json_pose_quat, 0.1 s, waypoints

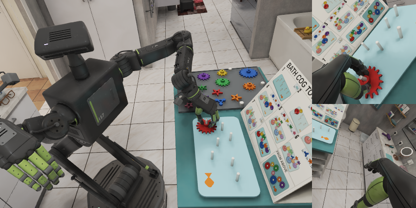R 264 -386 333, 0 0 -100, 100 0 0, 96, tips 15 -12 123, 21 106 124, 4 106 125, -13 107 122, -28 104 102. L 484 153 40, 0 0 -100, -100 -7 0, 18, tips 15 -30 124, 24 -63 125, 5 -63 125, -10 -43 56, -22 -42 51. Base. Camera 685 -500 738, -43 64 -64, 88 46 -12
{"right": {"position": [0.264, -0.386, 0.333], "rotation": [0.001, -0.707, -0.707, -0.001], "gripper": 0.096, "thumb": [0.015, -0.012, 0.123], "index": [0.021, 0.106, 0.124], "middle": [0.004, 0.106, 0.125], "ring": [-0.013, 0.107, 0.122], "little": [-0.028, 0.104, 0.102]}, "left": {"position": [0.484, 0.153, 0.040], "rotation": [0.001, -0.730, 0.684, 0.001], "gripper": 0.018, "thumb": [0.015, -0.030, 0.124], "index": [0.024, -0.063, 0.125], "middle": [0.005, -0.063, 0.125], "ring": [-0.010, -0.043, 0.056], "little": [-0.022, -0.042, 0.051]}, "base": [0.000, 0.000, 0.000]}

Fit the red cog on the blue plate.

{"left": {"position": [0.483, 0.165, 0.056], "rotation": [0.002, -0.731, 0.682, 0.001], "gripper": 0.058, "thumb": [0.015, -0.011, 0.124], "index": [0.024, -0.084, 0.125], "middle": [0.005, -0.084, 0.125], "ring": [-0.010, -0.041, 0.062], "little": [-0.022, -0.041, 0.055]}}
